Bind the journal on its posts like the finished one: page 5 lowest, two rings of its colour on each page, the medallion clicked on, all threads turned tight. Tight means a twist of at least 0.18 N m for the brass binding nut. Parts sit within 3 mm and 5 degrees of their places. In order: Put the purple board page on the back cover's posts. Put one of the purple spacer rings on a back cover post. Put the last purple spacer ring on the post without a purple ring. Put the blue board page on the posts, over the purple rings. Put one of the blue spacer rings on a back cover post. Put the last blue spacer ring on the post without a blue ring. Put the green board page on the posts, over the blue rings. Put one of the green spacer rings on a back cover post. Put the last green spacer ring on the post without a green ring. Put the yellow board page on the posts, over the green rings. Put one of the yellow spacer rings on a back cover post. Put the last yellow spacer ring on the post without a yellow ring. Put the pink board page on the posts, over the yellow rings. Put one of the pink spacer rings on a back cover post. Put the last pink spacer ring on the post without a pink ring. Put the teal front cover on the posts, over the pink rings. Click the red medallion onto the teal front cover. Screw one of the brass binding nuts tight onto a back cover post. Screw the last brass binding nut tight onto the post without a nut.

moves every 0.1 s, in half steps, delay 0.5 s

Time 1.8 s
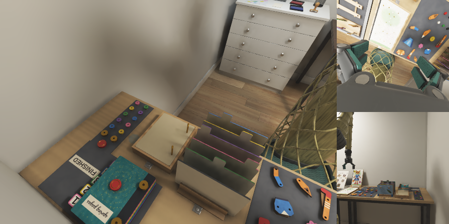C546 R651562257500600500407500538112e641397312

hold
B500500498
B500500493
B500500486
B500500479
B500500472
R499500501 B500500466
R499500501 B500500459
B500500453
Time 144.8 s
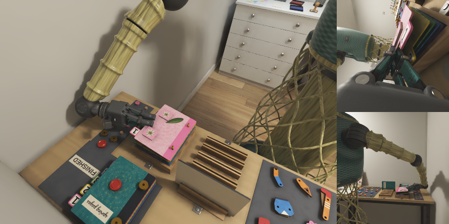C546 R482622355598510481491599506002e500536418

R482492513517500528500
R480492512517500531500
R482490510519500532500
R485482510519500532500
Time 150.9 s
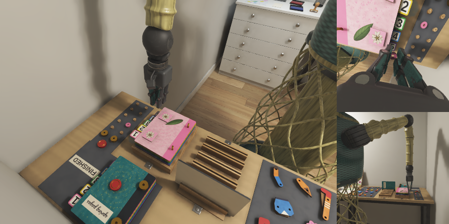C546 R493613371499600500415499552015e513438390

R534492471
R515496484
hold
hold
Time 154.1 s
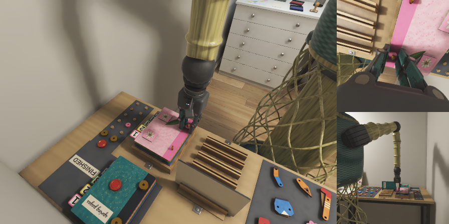C546 R517622352500600500415500552025e525444361

R420484519
R397502522
R393508524e438526598
R394506523
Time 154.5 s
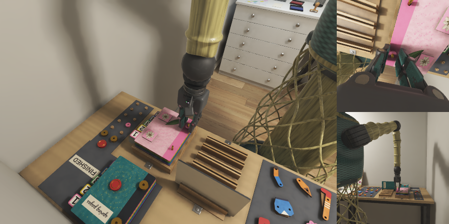C546 R515616352500600500415500552026e526439364

R397506522
R397512522
R398522521
R407532518
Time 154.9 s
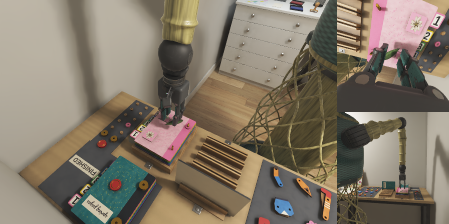C546 R495615356500600500415500552034e514441384

R422538517
R444532512
R465522505
R483510500
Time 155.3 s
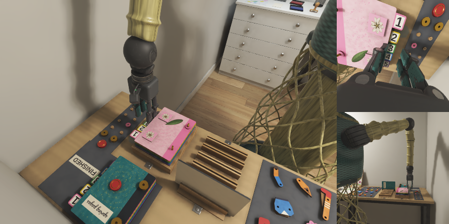C546 R473617361500600500415500552034e504451401

hold
R500498500
hold
hold
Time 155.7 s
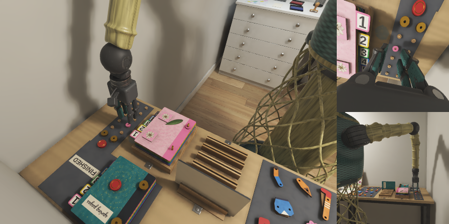C546 R459624364500600500415500552034e499462408

hold
hold
hold
R503498497
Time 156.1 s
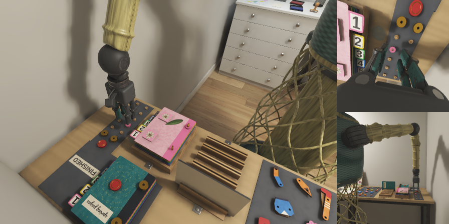C546 R459625364500600500415500552034e499462408

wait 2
R500500500
hold
R500502500500498500493
R500518500
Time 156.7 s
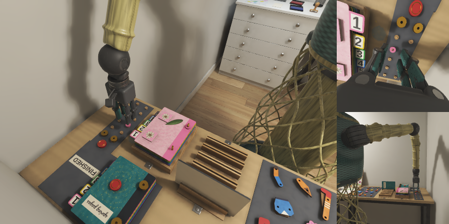C546 R459625364500600500415500552034e499462407

R501536501
R501542501
R500538500
R500530500
R503524500500500500500
R501512499
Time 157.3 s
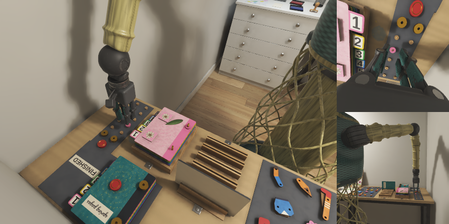C546 R459627364500600500414500552027e498465406

R500504500
hold
R501500501500500500485
hold
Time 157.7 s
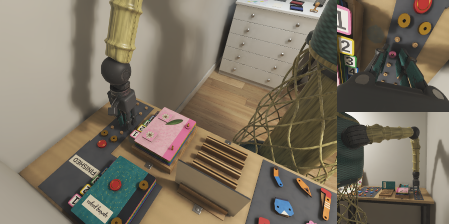C546 R459635364500600500414500552027e497472405

hold
hold
hold
R501500499500500500496
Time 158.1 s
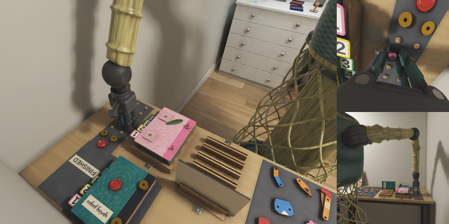C546 R459636364500600500414500552027e497472405

hold
hold
hold
R501472499
R506442494
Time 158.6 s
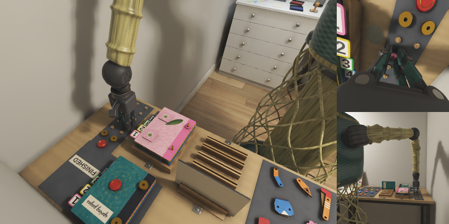C546 R459636364500600500414500552015e497472405

R525424477e517432497
R548424460
R563434447
R570446440
R576462434
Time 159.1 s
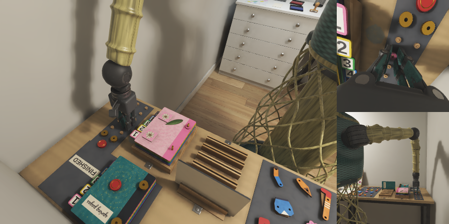C546 R459633364500600500414500552015e498467405

R580472433
R581478431
R581478431
R576480434
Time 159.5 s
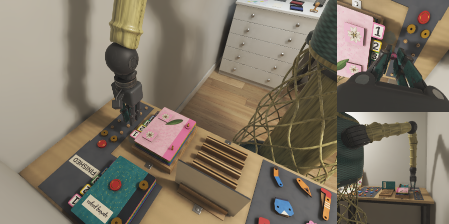C546 R470618355500600500414500552015e505452397

R569482441e536480449
R552486456
R535490473
R517496486
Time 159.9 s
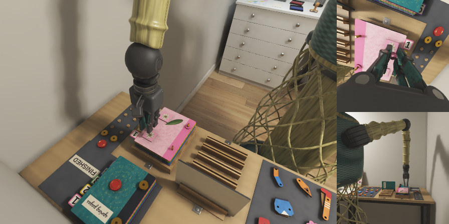C546 R487612340500600500414500551015e514443381

hold
R500500500
hold
hold
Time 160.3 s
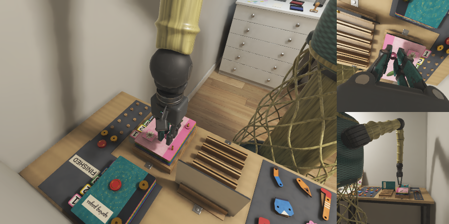C546 R500608329500600500414500552015e521440371

hold
hold
R503522500
R506542500
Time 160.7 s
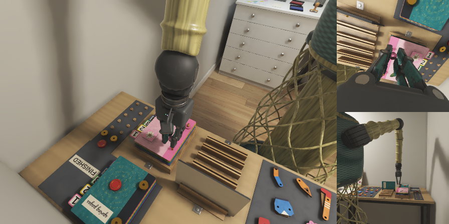C546 R501608328500600500414500551015e521440371

R506544500
R501530499
R503522500
R501518501
R500510500
